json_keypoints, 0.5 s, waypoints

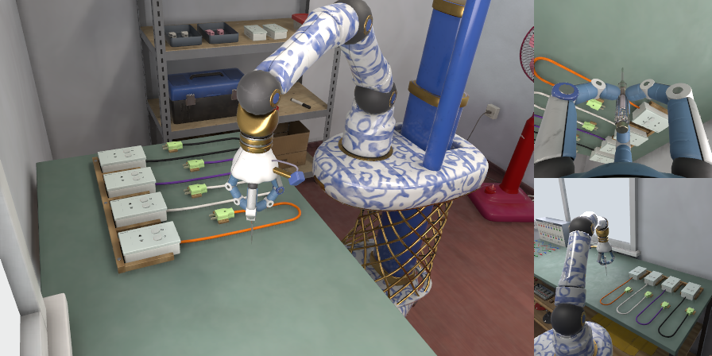R 540 293 134, 1 -1 -100, 100 6 1, 9, tips 0 -13 132, 10 6 132, -10 6 132. Base. Camera 831 964 686, -36 -76 -54, -92 40 5
{"arm": {"points": [538.9, 293.2, 254.5, 525.4, 291.7, 134.4, 554.0, 293.3, 134.6], "thumb": [0.0, -12.7, 131.9], "index": [10.0, 6.5, 131.8], "middle": [-10.4, 6.4, 131.6]}, "base": [0.0, 0.0, 0.000]}

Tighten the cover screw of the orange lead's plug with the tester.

{"arm": {"points": [543.1, 254.0, 257.8, 537.8, 245.1, 137.9, 547.4, 262.6, 137.8], "thumb": [0.0, -2.7, 125.9], "index": [-3.0, -3.5, 119.8], "middle": [3.5, -2.6, 119.6]}, "base": [-0.1, -0.3, 0.000]}
